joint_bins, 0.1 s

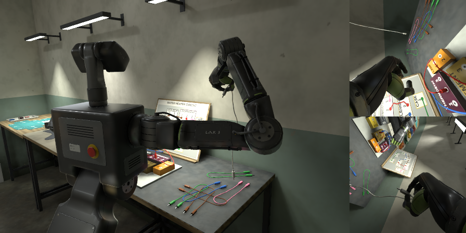R joints 84 87 -24 118 110 -87 -45, 350 -361 462, 66 -26 -70, 35 94 -1, 0, tips 17 35 106, 19 56 108, 7 45 62, -10 43 56, -22 42 51. L joints 57 41 -54 121 67 -61 -45, 465 42 189, 63 -13 -77, 19 98 -1, 12, tips 18 -28 107, 17 -66 107, 7 -44 74, -10 -40 66, -21 -39 60. Torso joints 405. Base. Camera -566 -607 564, 87 46 -21, 46 -89 -4

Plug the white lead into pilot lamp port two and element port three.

145 115 126 120 121 116 129 0 128 128 128 128 128 128 128 128 128 128 128 128 128 128 128 128 128 128 128 128 128 128 32 128 128 128 128 128 128 128 128 128 128 128 128 128 128 128 128 128 128 128
